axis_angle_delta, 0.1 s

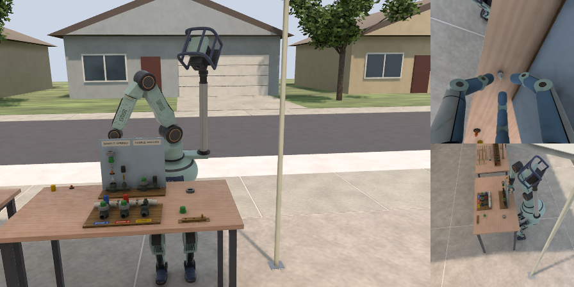R 157 -301 56, 7 0 -100, 98 -19 7, 34, tips 0 -26 147, 22 12 146, -21 13 146. Base. Camera 2027 84 685, -97 9 -23, 10 100 -1

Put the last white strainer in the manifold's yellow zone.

position: 0.0 0.0 -0.1; gripper: 2.9; thumb: 0.0 0.5 0.0; index: -0.4 -0.2 0.0; middle: 0.4 -0.3 0.0
base: 0.0 0.0 0.0
